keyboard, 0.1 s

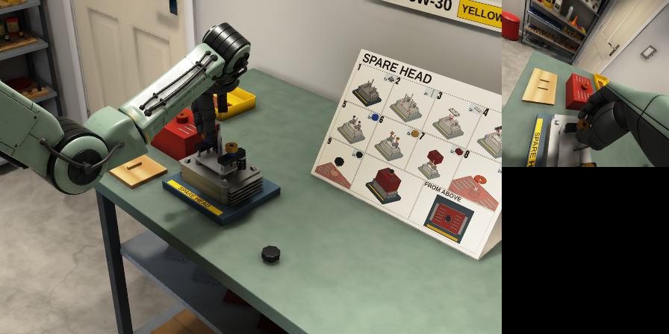R -93 646 1179, 0 100 0, -24 0 97, 18, tips 20 38 149, 31 75 150, 8 75 150, -14 51 68. Base. Camera 785, 0 53 85, 100 0 0

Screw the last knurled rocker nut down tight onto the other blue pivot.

> e9 x15 ring 0 0 1
